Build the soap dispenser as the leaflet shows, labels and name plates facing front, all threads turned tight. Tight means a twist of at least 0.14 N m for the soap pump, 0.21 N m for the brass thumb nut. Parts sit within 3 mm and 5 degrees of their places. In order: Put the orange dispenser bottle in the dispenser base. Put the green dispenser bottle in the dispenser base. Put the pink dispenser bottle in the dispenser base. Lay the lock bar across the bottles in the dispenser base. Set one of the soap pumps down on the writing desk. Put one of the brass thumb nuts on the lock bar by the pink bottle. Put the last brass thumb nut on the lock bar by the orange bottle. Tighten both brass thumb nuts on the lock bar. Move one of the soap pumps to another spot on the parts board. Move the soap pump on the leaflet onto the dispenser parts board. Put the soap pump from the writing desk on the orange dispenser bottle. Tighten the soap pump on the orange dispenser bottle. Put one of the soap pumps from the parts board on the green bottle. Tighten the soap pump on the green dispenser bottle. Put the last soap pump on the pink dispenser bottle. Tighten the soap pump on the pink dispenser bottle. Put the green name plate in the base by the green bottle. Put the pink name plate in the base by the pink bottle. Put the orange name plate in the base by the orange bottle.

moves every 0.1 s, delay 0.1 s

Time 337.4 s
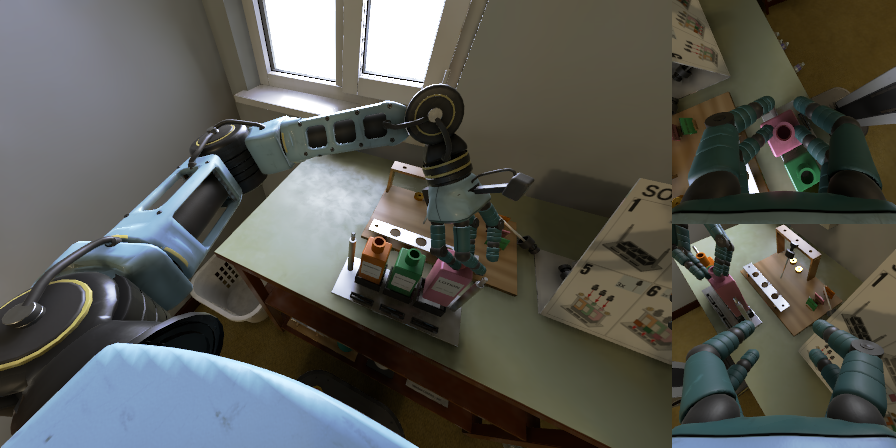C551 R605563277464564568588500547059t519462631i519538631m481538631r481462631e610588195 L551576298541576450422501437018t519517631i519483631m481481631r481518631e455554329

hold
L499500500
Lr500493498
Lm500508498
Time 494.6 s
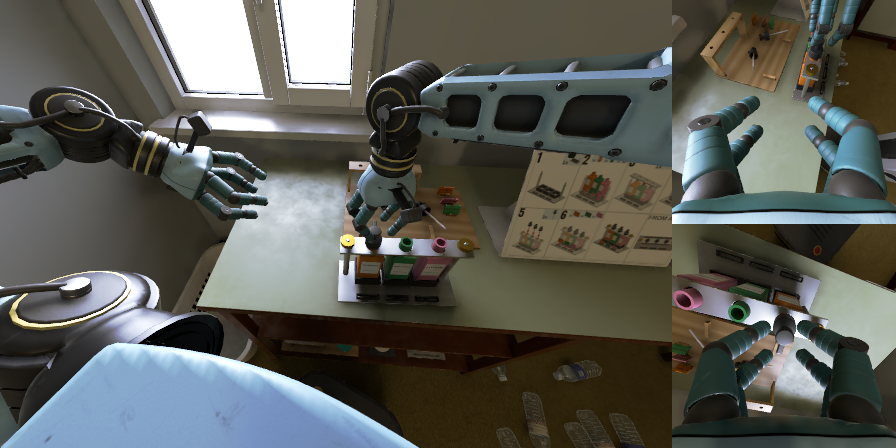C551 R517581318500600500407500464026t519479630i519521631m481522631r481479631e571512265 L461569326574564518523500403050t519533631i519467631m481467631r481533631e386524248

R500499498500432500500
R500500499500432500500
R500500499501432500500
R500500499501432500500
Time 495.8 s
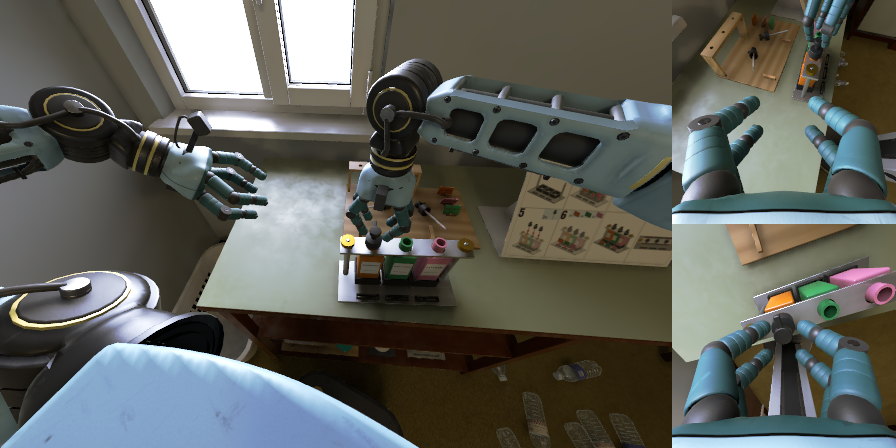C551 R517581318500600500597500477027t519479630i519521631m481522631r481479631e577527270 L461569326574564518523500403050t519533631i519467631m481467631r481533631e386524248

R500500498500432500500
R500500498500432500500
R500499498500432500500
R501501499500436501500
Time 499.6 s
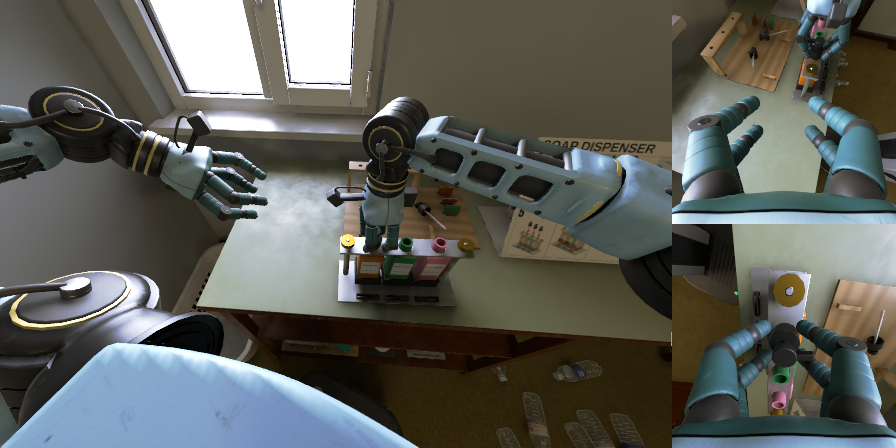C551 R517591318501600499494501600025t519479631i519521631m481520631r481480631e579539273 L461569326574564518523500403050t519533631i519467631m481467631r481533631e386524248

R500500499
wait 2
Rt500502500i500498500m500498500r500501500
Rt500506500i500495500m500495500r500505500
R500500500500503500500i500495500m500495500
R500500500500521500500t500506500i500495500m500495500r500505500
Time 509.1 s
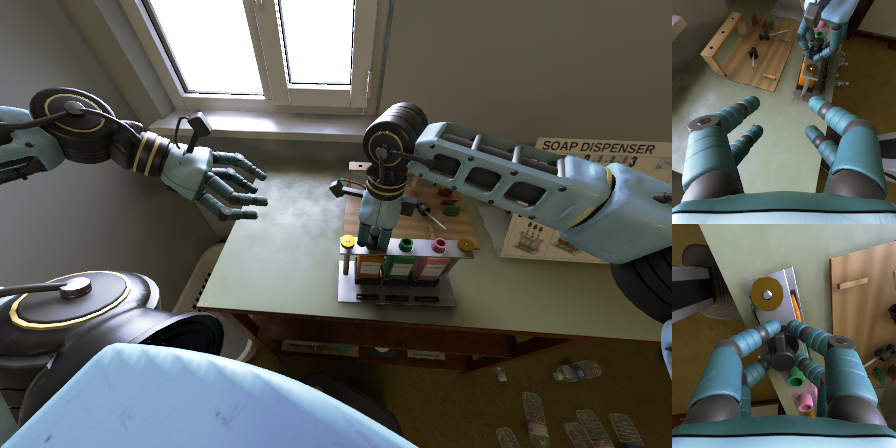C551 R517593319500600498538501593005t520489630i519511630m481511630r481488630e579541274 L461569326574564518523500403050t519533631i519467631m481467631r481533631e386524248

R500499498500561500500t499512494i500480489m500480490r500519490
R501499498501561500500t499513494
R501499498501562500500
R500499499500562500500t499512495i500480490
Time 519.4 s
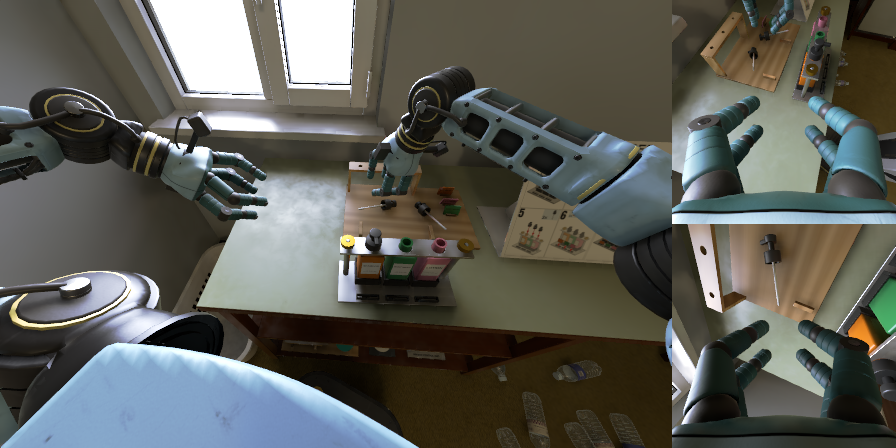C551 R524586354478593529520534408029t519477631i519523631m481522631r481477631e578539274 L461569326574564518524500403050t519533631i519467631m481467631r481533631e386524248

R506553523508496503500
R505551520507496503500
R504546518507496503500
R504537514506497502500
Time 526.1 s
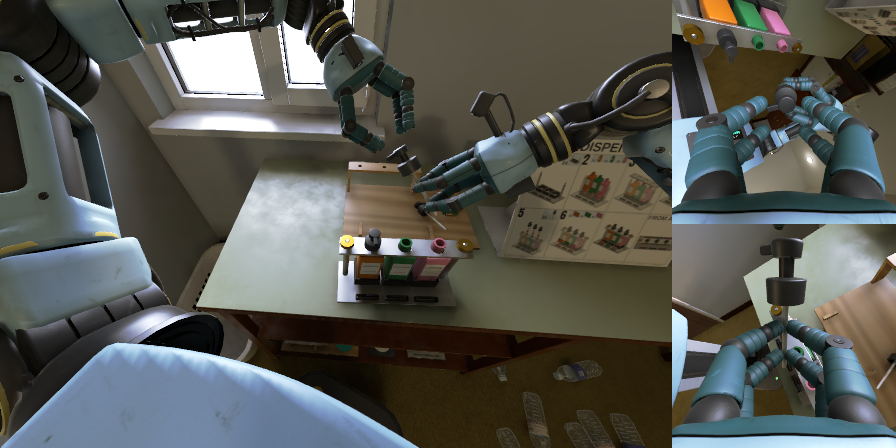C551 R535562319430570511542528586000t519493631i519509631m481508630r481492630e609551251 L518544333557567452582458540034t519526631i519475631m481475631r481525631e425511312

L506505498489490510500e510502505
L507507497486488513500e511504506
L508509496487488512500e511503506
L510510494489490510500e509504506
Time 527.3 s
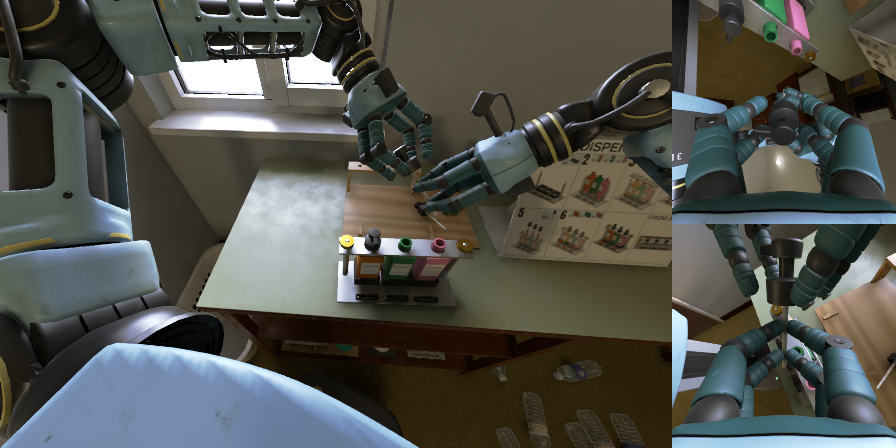C551 R535562319430570512542528586000t519493631i519509631m481508630r481492630e609551251 L526553327554567448577486562034t519526631i519475631m481475631r481525631e431514316

hold
Lt500494500i500505500m500505500r500495500
hold
Lt500494500i500505500m500505500r500495500
Lt500494500i500505500m500505500r500495500
Lt500494500i500505500m500505500r500495500
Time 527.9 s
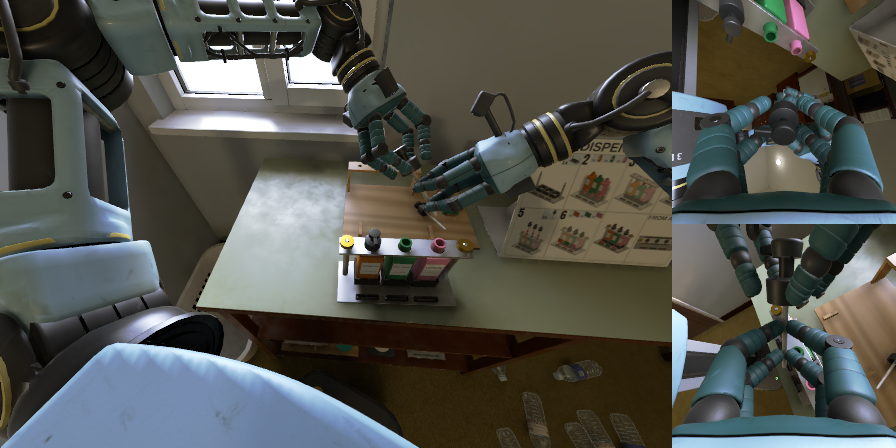C551 R535562319430570512542528586000t519493631i519509631m481508630r481492630e609551251 L526553327554567448577486562024t519520631i519479631m481479631r481521631e431514316

Lt500494500i500505500m500505500r500495500
Lt500494500i500505500m500505500r500495500
Lt500498500i500505500m500505500r500495500
Lt500500499i500505500m500499500r500495500
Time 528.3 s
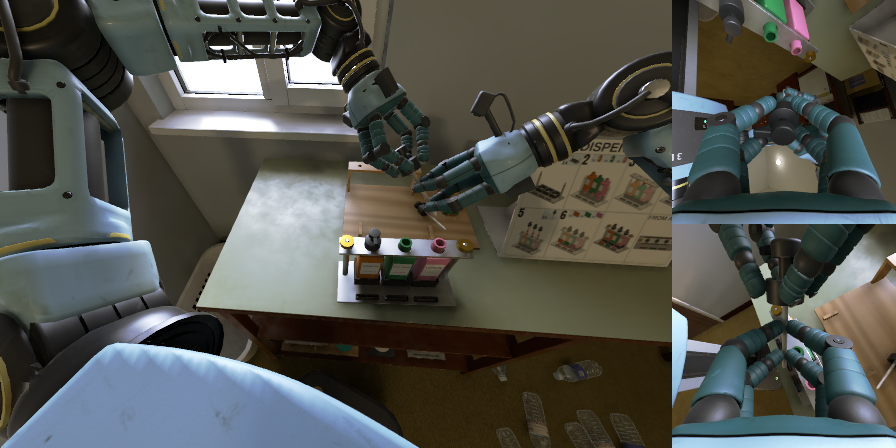C551 R535562319430570511542528586000t519493631i519509631m481508630r481492630e609551251 L526553327554567448577486562013t519514632i519485631m481484631r481515631e431514316

Lt500497499i500501500m500502500r500498500
Lt500492497i500506497m500508497r500493497
Lt500488496i500512494m500515494r500488494
Lt500487495i500517492m500518492r500484492
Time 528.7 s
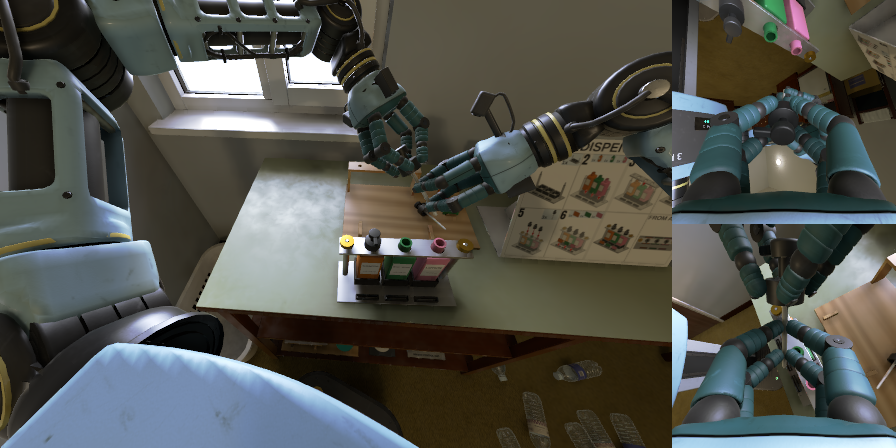C551 R535562319430570511542528587000t519493631i519509631m481508630r481492630e609551251 L526553327554567448577486562010t519512631i519486631m481485632r481513632e431514316

hold
Lm500516493
Li500514494
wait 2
Rt500506497i500489495m500491496r500509496
Rt499500500i500499500m500501500r500501500
Rt500498500i500502500m500502500r500498500
Rt500496500i500504500m500504500r500496500
Rt500488500i500510500m500510500r500489500
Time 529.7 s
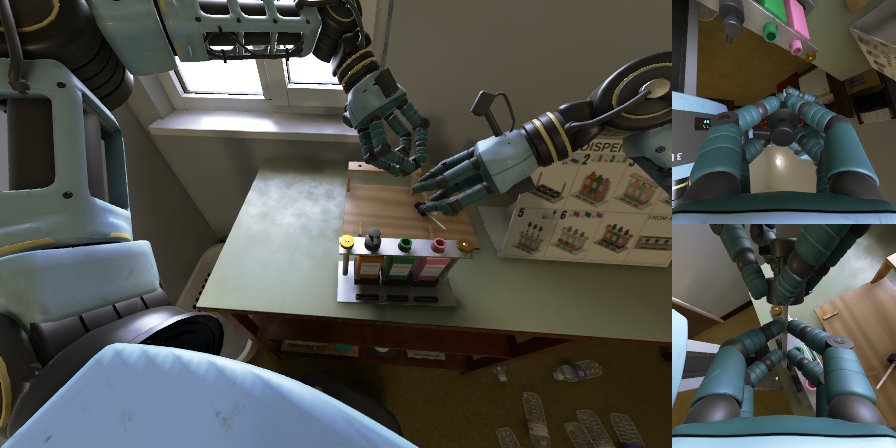C551 R535562319430570512542528586003t518492632i519511632m481511631r481491631e609551251 L526553327554567448577486562004t519509630i519488630m481487631r481511630e431514316

Rt500477499i500522499m500522500r500477500
Rt500479499
hold
Rt500495500i500506500
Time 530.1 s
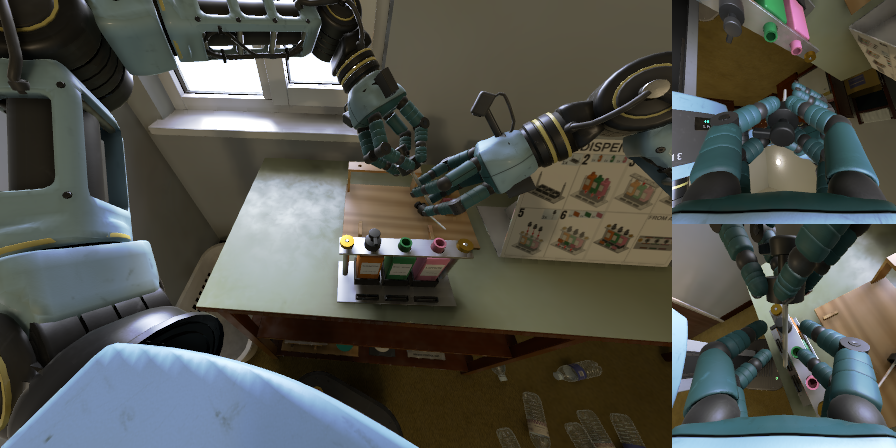C551 R535562319430570512542528586040t519472631i519528631m481527631r481473631e609551251 L526553327554567448577486562004t519509630i519488630m481487631r481511630e431514316

Ri500502500
R504495498
R511488496
R522482495501501500500
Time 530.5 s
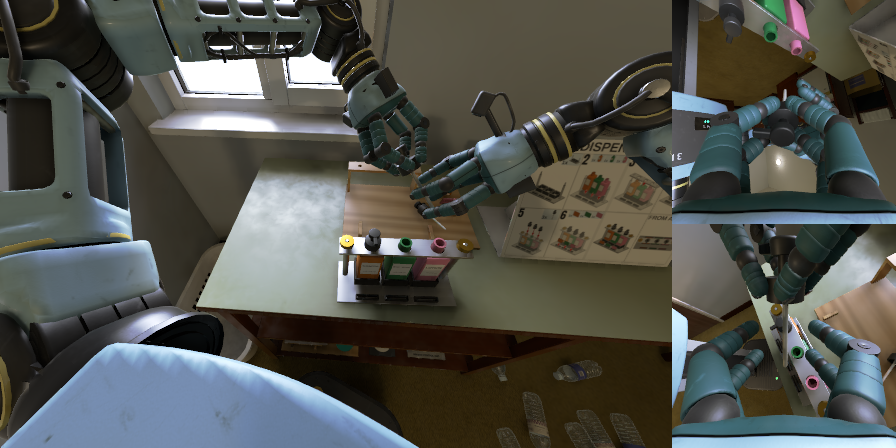C551 R536562319430570511542528586050t519467631i519533631m481533631r481467631e610551251 L526553327554567448577486562004t519509630i519488630m481487631r481511630e431514315

R532479493501502500500
R543485493503505499500
R551497494505508498500
R557509495507510498500e519505463
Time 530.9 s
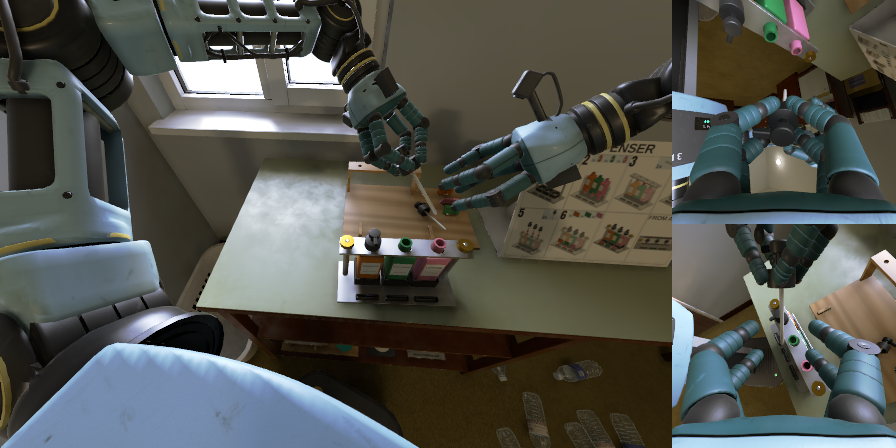C551 R546556318430570515544526586050t519467631i519533631m481533631r481467631e613550246 L526553327554567448577486562004t519509630i519488630m481487631r481511630e431514315

R559515496508511498500
R559516496508512498500
R559516496508512497500
R558516496508513497500
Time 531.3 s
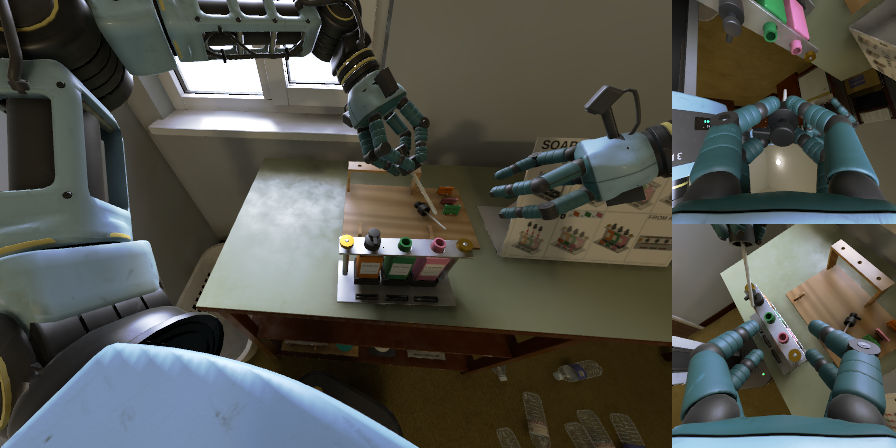C551 R567560317435569531556517581050t519467631i519533631m481533631r481467631e619552232 L526553327554567448577486562004t519509630i519488630m481487631r481511630e430514316

R558517496508513497500
R556516496508512497500
R553515497507511497500
R545512497506509498500
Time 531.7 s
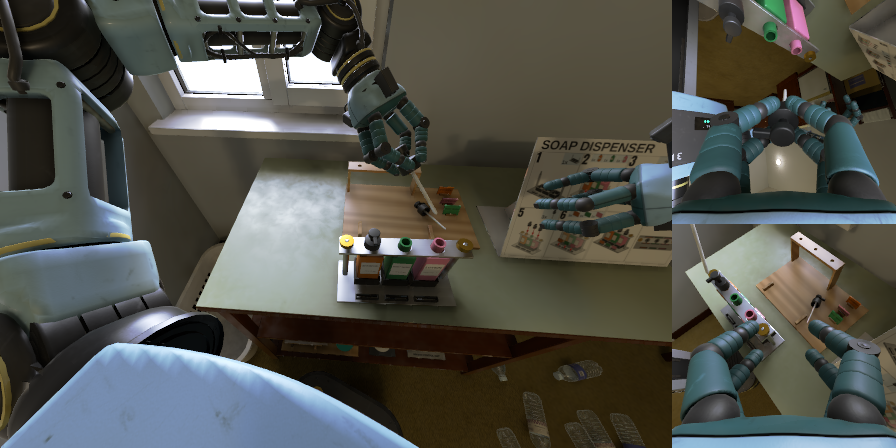C551 R588566317443567547568508572050t519467631i519533631m481533631r481467631e622555219 L526553327554567448577486562004t519509630i519488630m481487631r481511630e431514316

R534509498505507498500
R521506498503505499500
R510502499
hold
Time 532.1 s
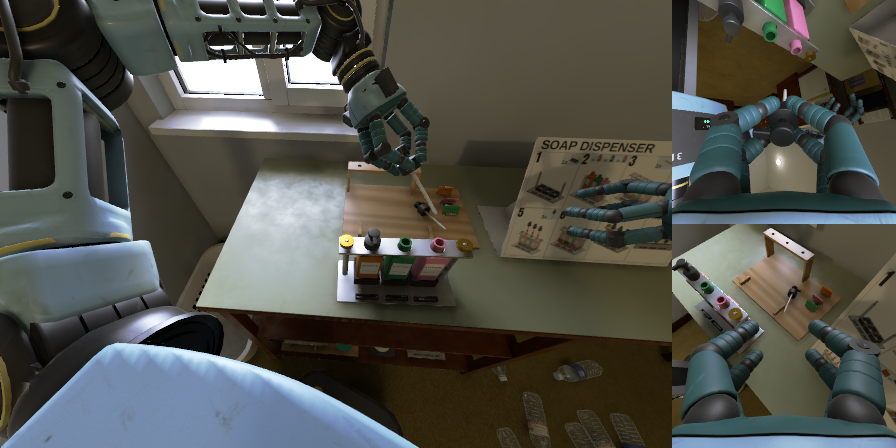C551 R602570317449564557575502566050t519467631i519533631m481533631r481467631e623556212 L526553327554567448577486562004t519509630i519488630m481487631r481511630e430514316

hold
hold
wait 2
R498499499
R497499499
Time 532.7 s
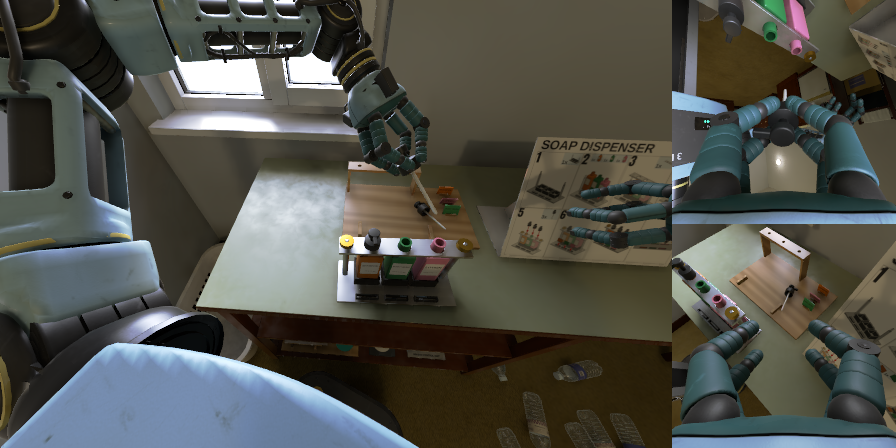C551 R603570317449564557576502565050t519467631i519533631m481533631r481467631e623556212 L526553327554567448577486562004t519509630i519488630m481487631r481511630e431514316

hold
hold
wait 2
L497499501500499500500
L491497504500497500500
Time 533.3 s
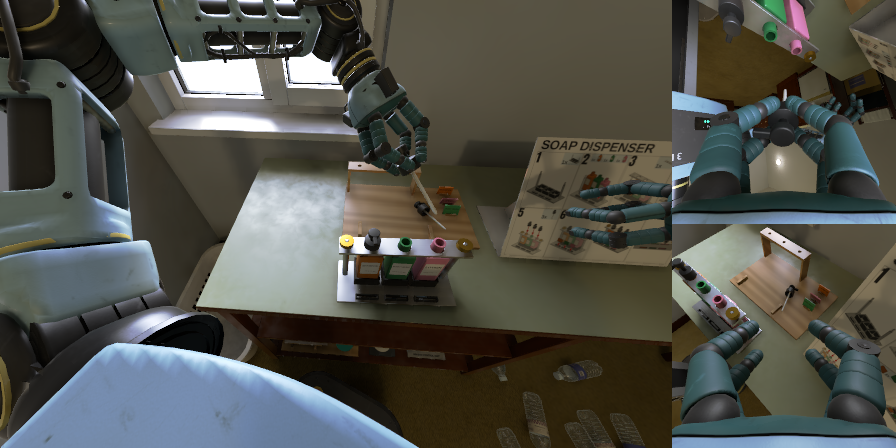C551 R603570317449564557576502565050t519467631i519533631m481533631r481467631e623556212 L526553327554567448577486562004t519509630i519488630m481487631r481511630e431514316

R499499500 L481494510500495500500
L470491515500491501500
L459488519501488501500
L450486521500485502500
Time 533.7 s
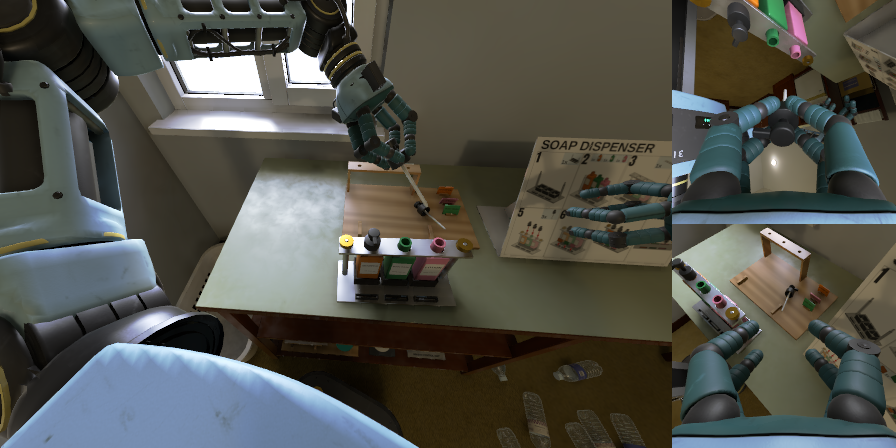C551 R603570317449564557576502565050t519467631i519533631m481533631r481467631e623556212 L520551331556567451573486566004t519509630i519488630m481487631r481511630e425514314

L443485520500483502500
L439486517500481503500e455508474
L438489513500480503500e455512471
L440492509499481503500e458517471
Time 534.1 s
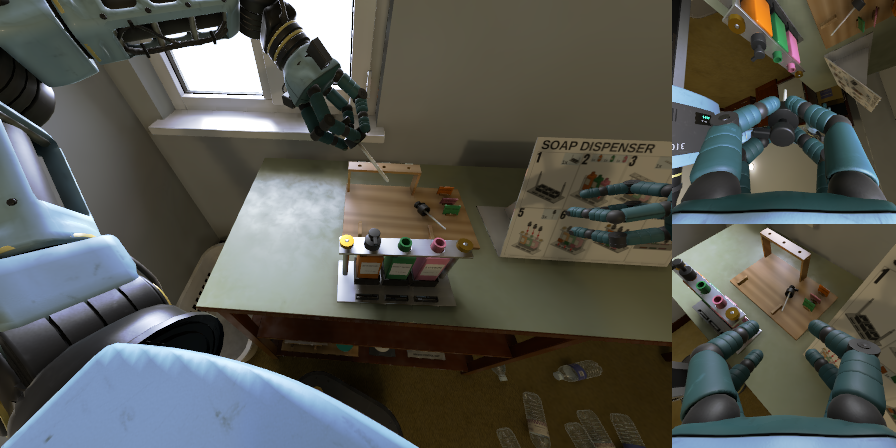C551 R603570317449564557576502565050t519467631i519533631m481533631r481467631e623556212 L502546338564568464558487580004t519509630i519488630m481487631r481511630e410516306

L443497504499482504500e461525474
L449501500499483504500e466531477
L456506496499485504500e471537482
L466509492498488504500e477543488
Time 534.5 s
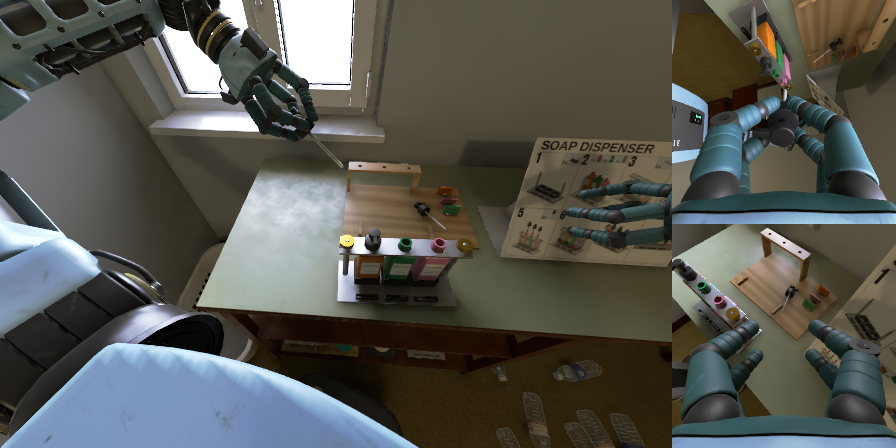C551 R603570317449564557576502565050t519467631i519533631m481533631r481467631e623556212 L481545341569570480538489592004t519509630i519488630m481487631r481511630e395525296

L477512489498490504500e486548498
L487513488498493504500e495555507
L498513486498496503500e505557517
L504512486498498503500e511545518
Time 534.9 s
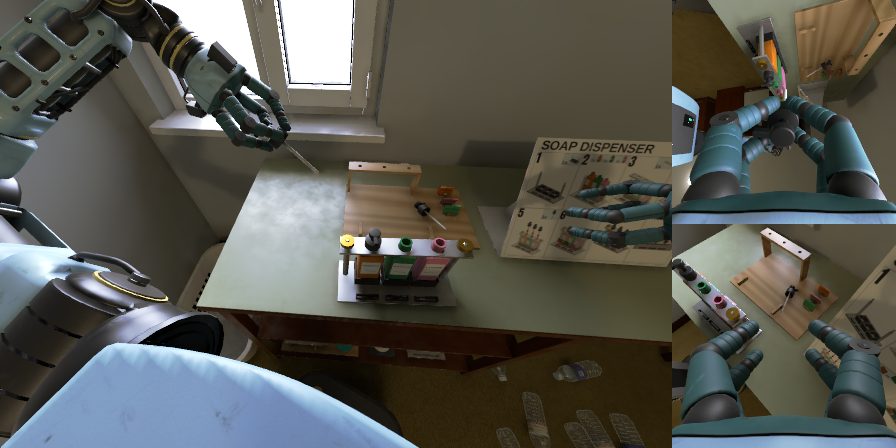C551 R603570317449564557576502565050t519467631i519533631m481533631r481467631e623556212 L472549339569572488525492597004t519509630i519488630m481487631r481511630e389544295

Re500497499 L507508487e503512504
L508505489e499493499
L508503490500501502500e495484496
L508502491e497486497
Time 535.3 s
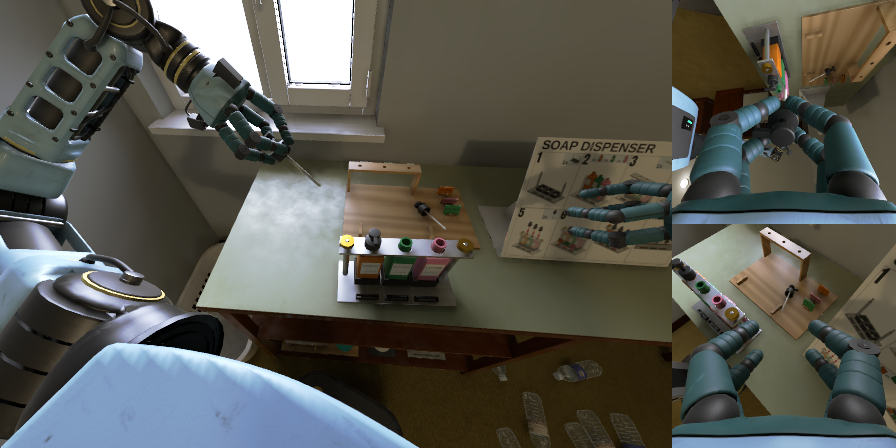C551 R603570317449565557576502565050t519467631i519533631m481533631r481467631e623555212 L474552334567573488523495597004t519509630i519488630m481487631r481511630e390553297

Re501499501 L509502492499501501500e502497503
L512502491499502501500e508512513
L517501488499503501500
L522501484499504501500
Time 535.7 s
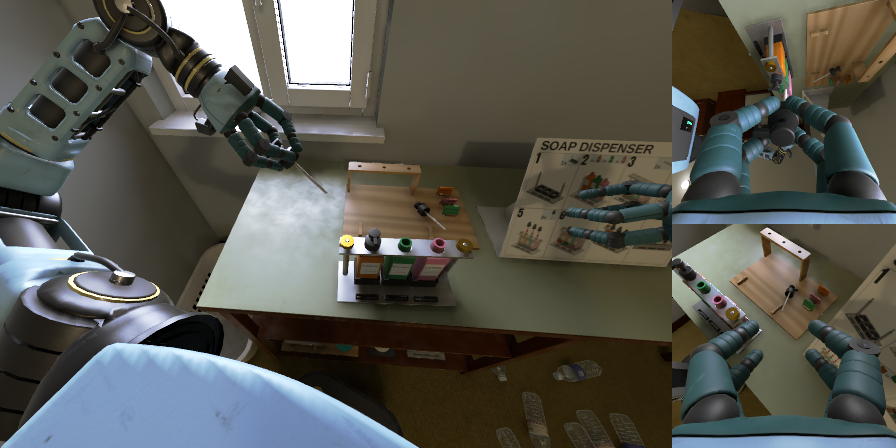C551 R603570317449565557576502565050t519467631i519533631m481533631r481467631e623555212 L477553332566574487524496597004t519509630i519488630m481487631r481511630e390552298

L525499482499504501500
L524498483499504501500
L520497484500503501500
L516497487500503501500
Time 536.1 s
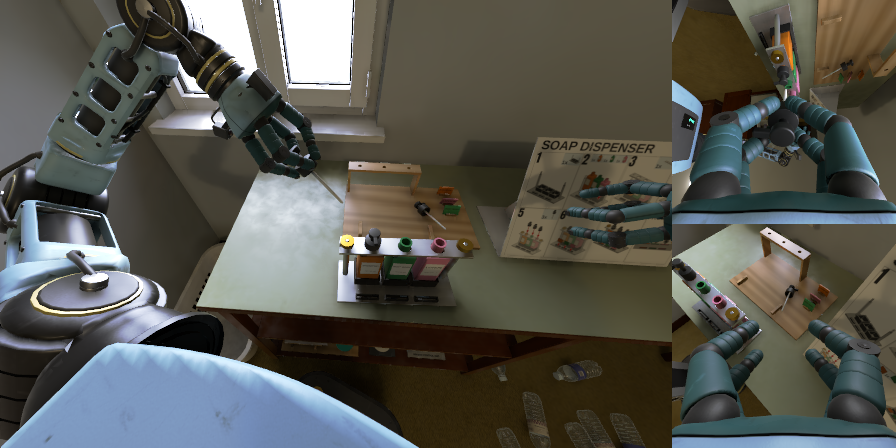C551 R603570317449565557576502565050t519467631i519533631m481533631r481467631e623555212 L486553326563575483529498596004t519509630i519488630m481487631r481511630e398559307

L510497491t499492496i500515493
L505498495
hold
hold
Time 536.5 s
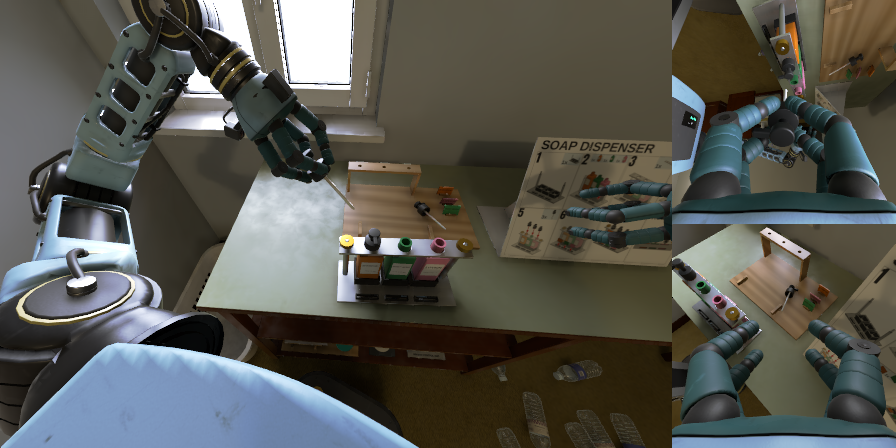C551 R603570317449565557576502565050t519467631i519533631m481533631r481467631e623555212 L490552323562576481532498595004t519509630i519488630m481487631r481511630e402560311

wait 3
L499500499
hold
hold
L508503498500498504500
L520505496500496509500
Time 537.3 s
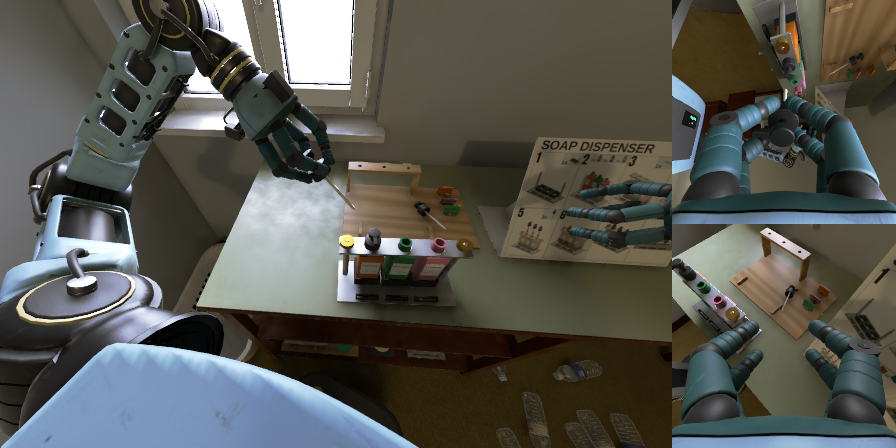C551 R603570317449565557576502565050t519467631i519533631m481533631r481467631e623555212 L490552323562576481532498595004t519509630i519488630m481487631r481511630e402560311

L534507494501493516500
L545509492502490520500
L553510490503488524500e567472533
Re500500500 L557511489504488525500e568458525
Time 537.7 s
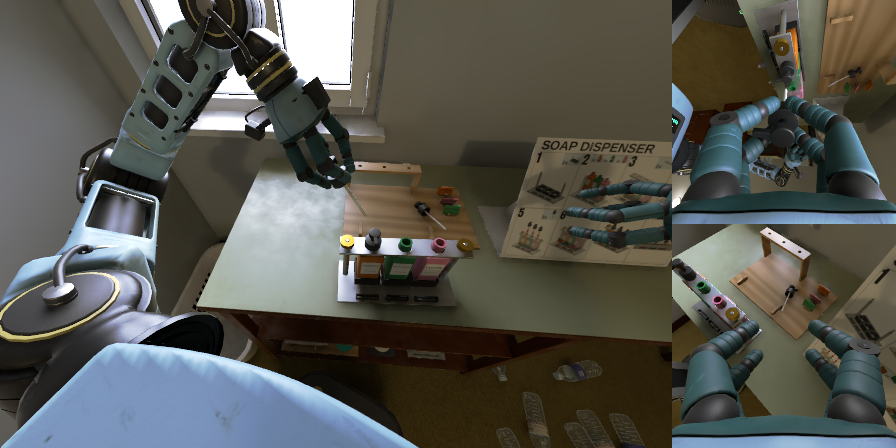C551 R603570317449565557576502565050t519467631i519533631m481533631r481467631e623555212 L500555322550585485525503597004t519509630i519488630m481487631r481511630e417559321

L558512489504487526500e569449516
L557513490504487526500e571446505
L552513492504488524500e568450496
L545513493503489521500e561458489
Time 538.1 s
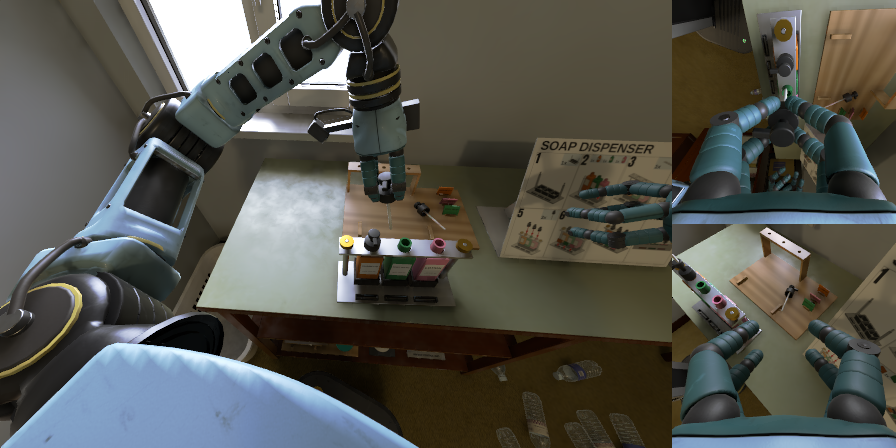C551 R603570317449565557576502565050t519467631i519533631m481533631r481467631e623555212 L520560319521598493509505599004t519509630i519488630m481487631r481511630e442543328

L531514496502492513500e541471489
L517515497502495506500
L505511499501498501500
hold
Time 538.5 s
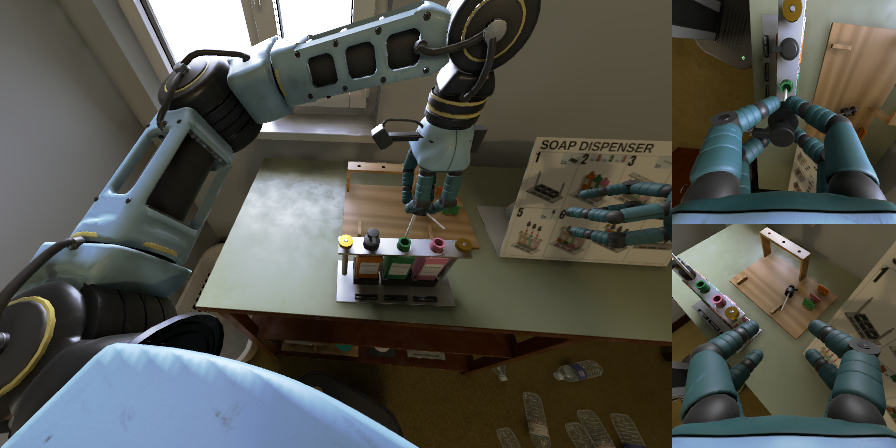C551 R603570317449564557576502565050t519467631i519533631m481533631r481467631e622555212 L533566318501600497497503600004t519509630i519488630m481487631r481511630e458531325

hold
hold
hold
L499501500500504500500
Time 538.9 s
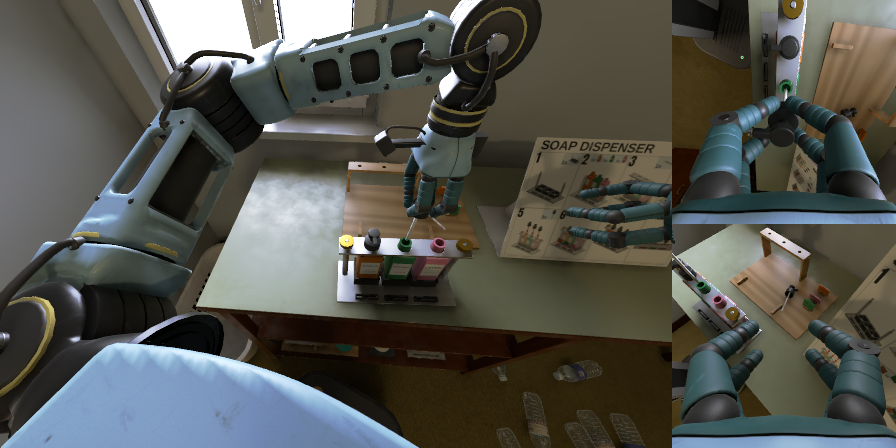C551 R603570317449564557576502565050t519467631i519533631m481533631r481467631e623555212 L533567318501600497497503600004t519509630i519488630m481487631r481511630e459531325

L498504501500507499500
L498508501500507499500
L498513500
L498519500
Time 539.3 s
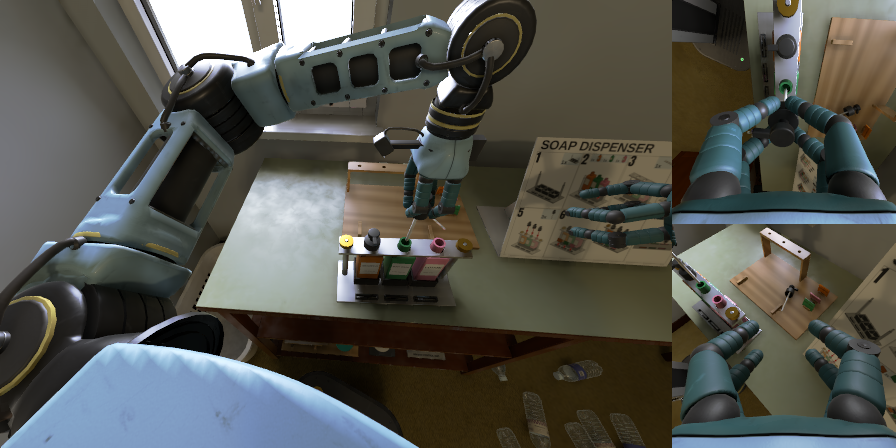C551 R603570317449564557576502565050t519467631i519533631m481533631r481467631e623555212 L533568318501600497503503600004t519509630i519488630m481487631r481511630e459532326

L498525499
L498533500
L499538499
L499536500
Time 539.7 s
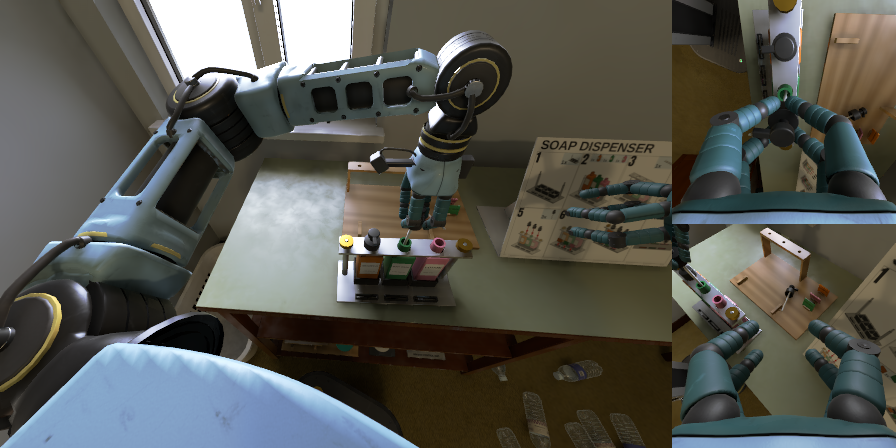C551 R603570317449564557576502565050t519467631i519533631m481533631r481467631e623555212 L533577318501600497504503600004t519509630i519488630m481487631r481511630e457536327

L499529499
L498517499
L498507499500500500500
hold
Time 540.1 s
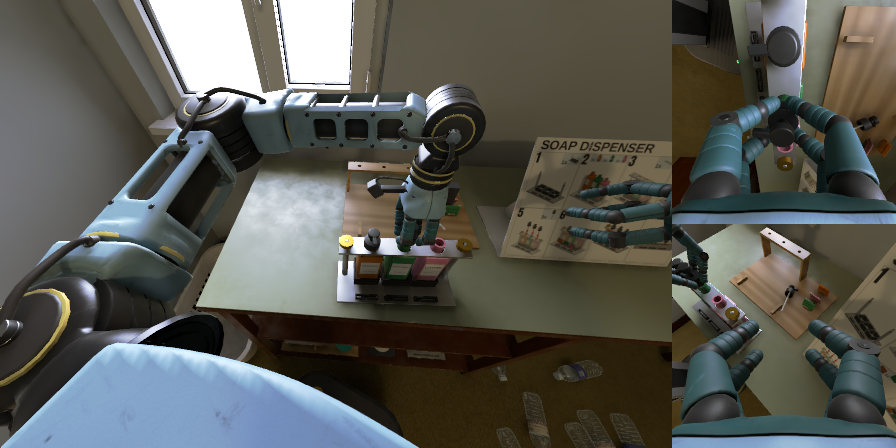C551 R603570317449564557576502565050t519467631i519533631m481533631r481467631e623555212 L533588318501600497504503600004t519509630i519488630m481487631r481511630e457541328

hold
hold
L499500500500499500500
L499500500500497500500t499493497i501515493m501517492
L498502500
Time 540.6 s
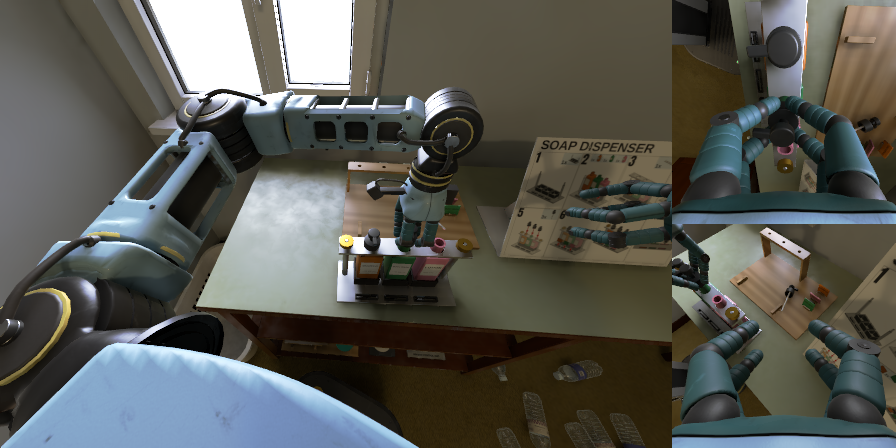C551 R603570317449564557576502565050t519467631i519533631m481533631r481467631e623555212 L533589318501600497504503600004t519509630i519488630m481487631r481511630e457542328

L498503500500497500500
L498504500
L499505499i501514494m501516493r501486494
L499505499
